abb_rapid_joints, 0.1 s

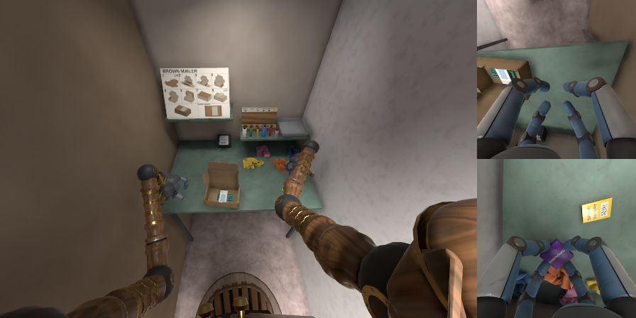R joints -3 36 48 69 -18 -89 -99, 744 -501 78, 16 3 -99, 50 86 11, 47, tips 0 -32 179, 33 0 179, 0 34 179, -34 0 179. L joints 7 11 3 105 15 -105 -61, 651 258 147, 21 -22 -95, -51 80 -30, 44, tips 0 32 179, 32 0 179, 0 -31 179, -32 0 179. Torso joints 529. Base. Head -8 47. Camera 115 -12 973, 67 -10 -74, -14 -99 0
T_ROB_R: MoveAbsJ [-3.3,36.1,47.5,69.1,-18.3,-88.7,-99.4], vmax, fine, tool0;
T_ROB_R: g_MoveTo 46.6;
T_ROB_R: Set_thumb [0.0,-32.0,178.9];
T_ROB_R: Set_index [32.8,0.1,179.0];
T_ROB_R: Set_middle [-0.2,34.2,179.0];
T_ROB_R: Set_ring [-33.8,0.0,178.7];
T_ROB_L: MoveAbsJ [6.6,10.7,2.6,105.2,14.6,-104.7,-61.1], vmax, fine, tool0;
T_ROB_L: g_MoveTo 44.1;
T_ROB_L: Set_thumb [0.0,32.3,179.0];
T_ROB_L: Set_index [31.8,-0.2,178.8];
T_ROB_L: Set_middle [-0.3,-31.4,179.3];
T_ROB_L: Set_ring [-31.5,0.3,178.9];
Set_torso [529.5];
Set_base [0.0,0.0,0.0];
Set_head [-8.3,47.5];

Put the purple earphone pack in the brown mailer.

T_ROB_R: MoveAbsJ [-3.3,36.1,47.5,69.1,-18.3,-88.9,-99.4], vmax, fine, tool0;
T_ROB_R: g_MoveTo 31.6;
T_ROB_R: Set_thumb [0.0,-22.6,175.1];
T_ROB_R: Set_index [19.8,-0.9,174.0];
T_ROB_R: Set_middle [1.8,20.2,174.0];
T_ROB_R: Set_ring [-22.3,-0.5,173.7];
T_ROB_L: MoveAbsJ [6.6,10.6,2.6,105.2,14.6,-104.7,-61.1], vmax, fine, tool0;
T_ROB_L: g_MoveTo 44.2;
T_ROB_L: Set_thumb [0.0,32.8,179.0];
T_ROB_L: Set_index [31.4,-0.2,178.9];
T_ROB_L: Set_middle [-0.3,-31.2,179.3];
T_ROB_L: Set_ring [-31.3,0.3,178.9];
Set_base [0.0,-0.1,0.0];
